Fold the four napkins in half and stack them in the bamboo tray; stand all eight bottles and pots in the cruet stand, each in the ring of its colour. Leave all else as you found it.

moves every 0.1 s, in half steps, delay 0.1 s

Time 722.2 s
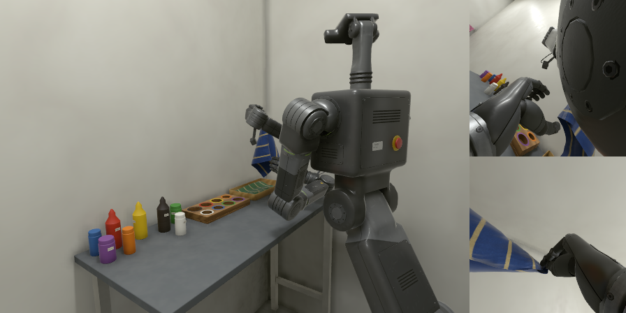C509 R529506591566503575427482565000t510549622i522545624m500554628r487547622l472549610e582536559 L546557567437484576564545562064t515493624i521413625m504413625r487413621l472411609e541578490

R487490487496512502500e475468486 L500494502503494506500t500499500i499500500r500501500l500501500e514500501
R491492489498510502500 Lt500496500i500503500m500502500
R495494492498508502500 L502498500502498502500t500502500i500501500m500501500
R499496494
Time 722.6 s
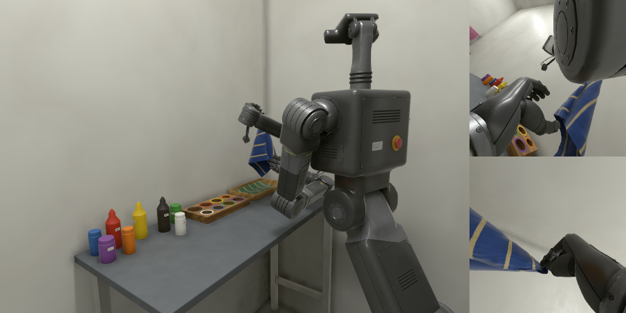C509 R526505589571505570432483571000t510550622i522545624m500554628r487547622l472549610e577531556 L546556567435481574560546565060t515490624i521416625m504415625r487413621l472412609e543578490

Lt500502500i500499500
hold
hold
hold
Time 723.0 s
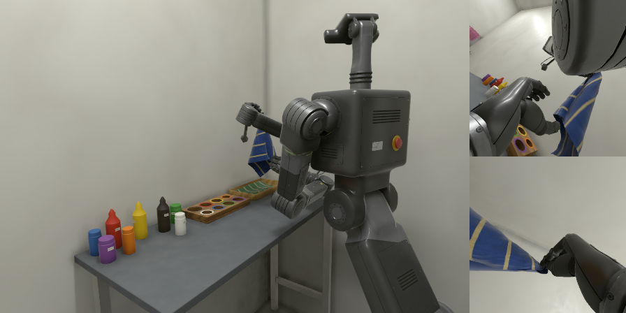C509 R526505588572505570432483571000t510550622i522545624m500554628r487547622l472549610e577531556 L546556567435481573560546565062t515492624i521415625m504415625r487414621l472412609e543578490

hold
R504496498 L504498498
hold
hold
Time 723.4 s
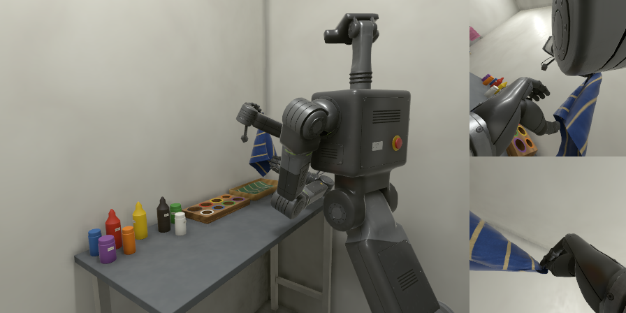C509 R526505588572505570432483571000t510550622i522545624m500554628r487547622l472549610e577531556 L546556567435481574560546565062t515492624i521415625m504415625r487414621l472412609e543578490

R504498498
hold
R502498498
hold
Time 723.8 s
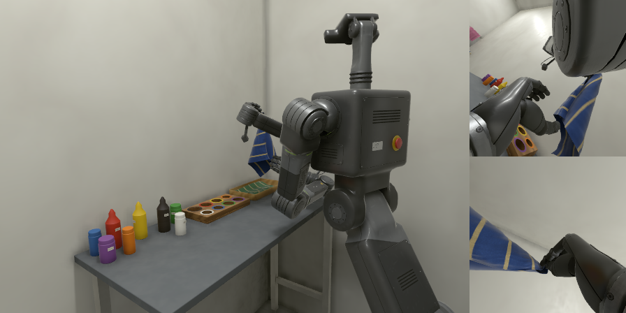C509 R527505588572505570432483571000t510550622i522545624m500554628r487547622l472549610e577531556 L546556567435481574560546565062t515492624i521415625m504415625r487414621l472412609e543578490

hold
hold
hold
hold
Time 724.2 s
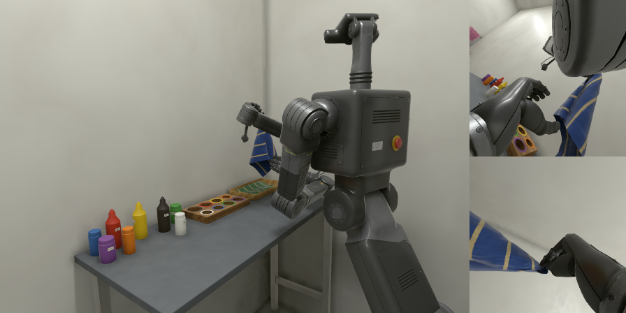C509 R527505588572505570432483571000t510550622i522545624m500554628r487547622l472549610e577531556 L546556567435481574560546565062t515492624i521415625m504415625r487414621l472412609e543578490

hold
hold
hold
hold
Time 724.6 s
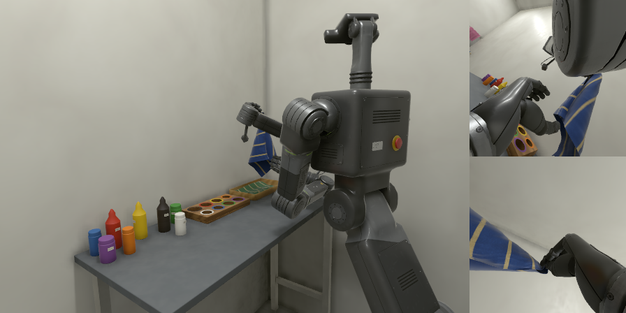C509 R527505588572505570432483571000t510550622i522545624m500554628r487547622l472549610e577531556 L546556567435481574560546565062t515492624i521415625m504415625r487414621l472412609e543578490

hold
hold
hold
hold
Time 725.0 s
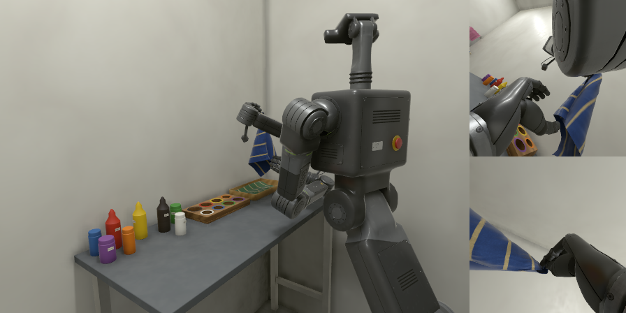C509 R527505588572505570432483571000t510550622i522545624m500554628r487547622l472549610e577531556 L546556567435481574560546565062t515492624i521415625m504415625r487414621l472412609e543578490

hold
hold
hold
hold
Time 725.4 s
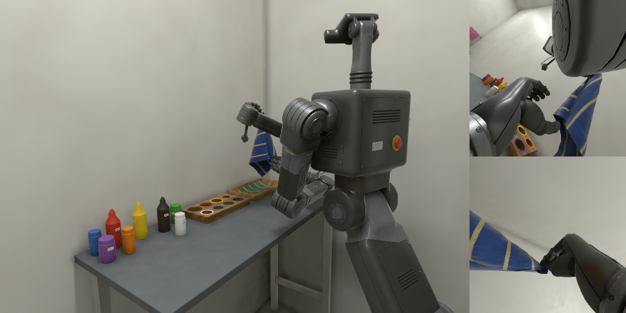C509 R527505588572505570432483571000t510550622i522545624m500554628r487547622l472549610e577531556 L546556567435481574560546565062t515492624i521415625m504415625r487414621l472412609e543578490

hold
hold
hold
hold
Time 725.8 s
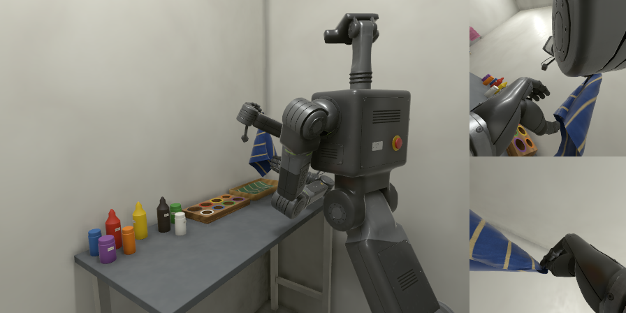C509 R527505588572505570432483571000t510550622i522545624m500554628r487547622l472549610e577531556 L546556567435481574560546565062t515492624i521415625m504415625r487414621l472412609e543578490

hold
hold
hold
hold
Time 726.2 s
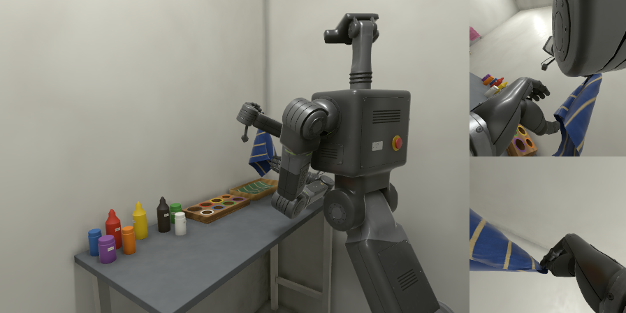C509 R527505588572505570432483571000t510550622i522545624m500554628r487547622l472549610e577531556 L546556567435481574560546565062t515492624i521415625m504415625r487414621l472412609e543578490

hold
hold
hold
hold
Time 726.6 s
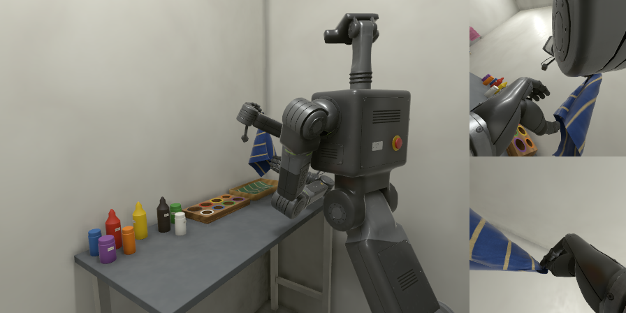C509 R527505588572505570432483571000t510550622i522545624m500554628r487547622l472549610e577531556 L546556567435481574560546565062t515492624i521415625m504415625r487414621l472412609e543578490

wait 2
L498496500r500501500
L494494501502500502500r500502500l500502500
L490492505t500495500i500502500m500501500
L485492507502500504500t500498500m500502500r500502500
L483492509502500504500t500495500i500503500r500502500l500501500
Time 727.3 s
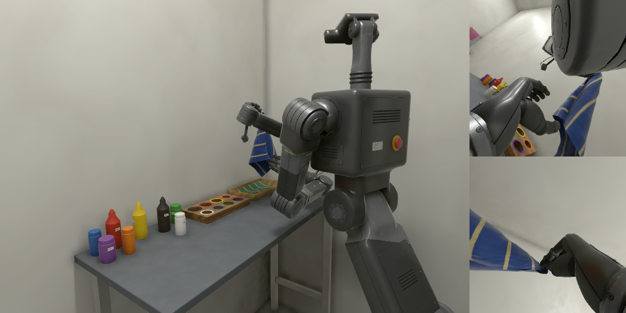C509 R527505588572505570432483571000t510550622i522545624m500554628r487547622l472549610e577531556 L544555568435479573559546566058t515489624i521416625m504416625r487416621l472414609e542578491

L483492509503500506500t500490499i500506499m500504499r500503500l500502500e479492510
L485492509t500499500i500501500m500501500r500502500e481492512
L485490509504500504500t500494500i500504500m500503500r500502500l500502500
L485490511502500504500t500503500i500500501
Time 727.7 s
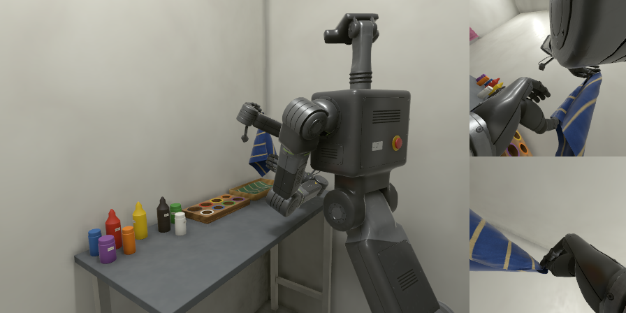C509 R526505588572505570432483571000t510550622i522545624m500554628r487547622l472549610e577531556 L541553571436475573558547567048t515483624i521421625m504419625r487418621l472417609e538577493

L485492511501498506500i500501500r500502500l500502500e483490513
L485492511502498504500t500503500m500501500
L487492513504500504500
L487492513
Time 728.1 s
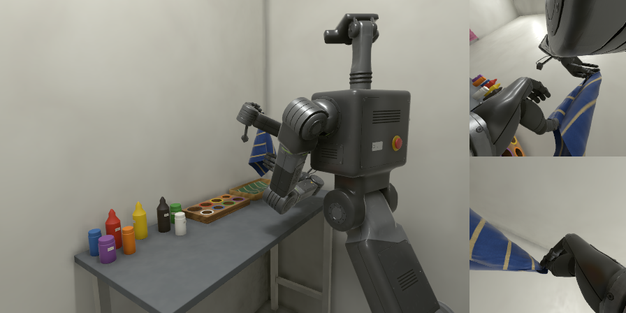C509 R526505588572505570432483571000t510550622i522545624m500554628r487547622l472549610e577531556 L537552573437472572556547568050t515486624i521421625m504420625r487420622l472418609e535575495

L487492513e487488515
L487492513e485486517
L489492513e486486517
L489492515
